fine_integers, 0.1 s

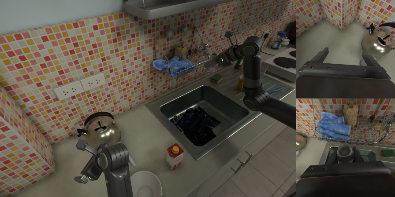R 694 -164 337, 75 17 -64, 22 -98 0, 44. L 599 552 194, 57 41 -71, 59 -81 0, 110. Camera 227 488 759, 65 -37 -66, -53 -84 -5
69419,-16354,33691,-27464,-3052,-12847,4426,59853,55173,19444,-25730,-8324,-10639,11000

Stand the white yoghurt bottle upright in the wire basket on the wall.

70598,-19377,36025,-28009,-1536,-13088,4142,59852,55204,19423,-25729,-8331,-10634,11000
